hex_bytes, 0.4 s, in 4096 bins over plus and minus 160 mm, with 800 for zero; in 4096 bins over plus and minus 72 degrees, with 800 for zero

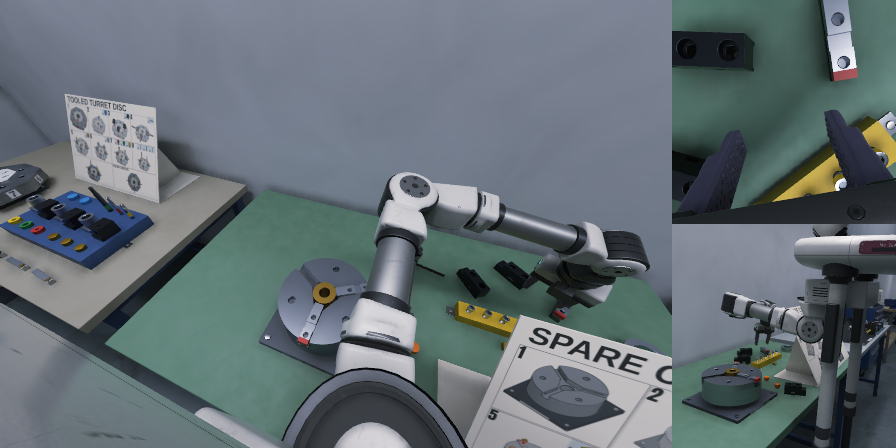R 527 520 285, 21 96 19, 66 0 -75, 62. Base. Camera 614, 0 70 72, 100 0 0

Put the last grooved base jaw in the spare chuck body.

987AB58867E3803849703800800800
